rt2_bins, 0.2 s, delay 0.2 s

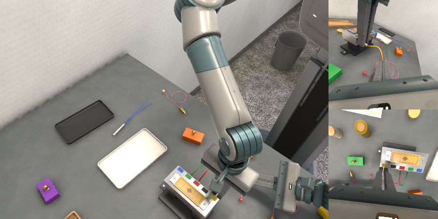R 563 165 82, 2 1 -100, 34 -94 0, 8. L 470 138 50, 56 -74 -38, -60 -67 44, 0. Base. Camera 830 351 797, -29 -57 -77, -89 45 0

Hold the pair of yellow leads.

0 128 128 128 127 128 127 209 128 128 128 128 128 128 254 128 128 128
